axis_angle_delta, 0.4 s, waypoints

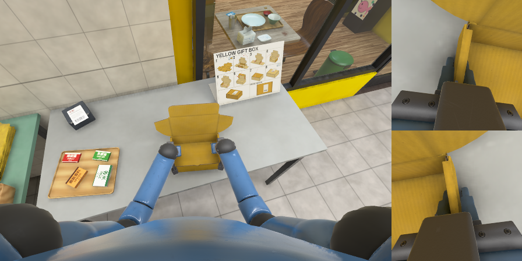R 520 -115 804, 45 2 -89, 10 -99 3, 19. L 495 125 804, 44 6 -90, 10 -100 -2, 13. Base. Camera 90 0 1684, 52 0 -86, 1 -100 0

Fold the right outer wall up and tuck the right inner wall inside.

right position: 0.3 0.0 -0.2; rotation: 0.01 1.00 -0.01 0.5
left position: 0.3 0.0 -0.2; rotation: 0.00 1.00 0.00 0.5; gripper: 0.0
base: 0.0 0.0 0.0
